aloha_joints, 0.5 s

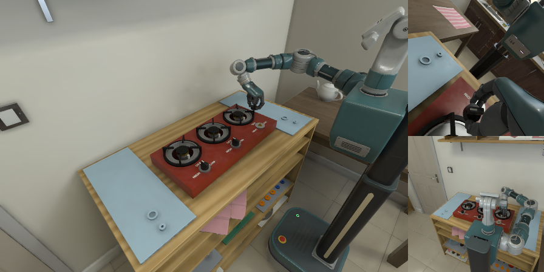R joints 100 12 -100 66 129 -114 -132, 506 -10 1004, 0 0 -100, -99 -16 0, 27, tips 15 25 124, 24 68 125, 6 67 125, -10 42 56, -22 42 51. Torso joints 657. Base. Camera 15 862 1558, 57 -55 -61, -72 -69 -4
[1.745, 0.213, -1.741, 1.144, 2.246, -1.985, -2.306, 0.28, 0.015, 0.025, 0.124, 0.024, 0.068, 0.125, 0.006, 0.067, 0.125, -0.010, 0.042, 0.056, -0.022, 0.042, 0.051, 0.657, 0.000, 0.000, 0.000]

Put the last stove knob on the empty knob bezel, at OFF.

[1.795, 0.157, -1.797, 1.306, 2.206, -1.987, -2.509, 0.13, 0.017, 0.038, 0.121, 0.023, 0.060, 0.123, 0.006, 0.059, 0.123, -0.011, 0.042, 0.056, -0.021, 0.042, 0.051, 0.656, 0.000, 0.000, 0.000]
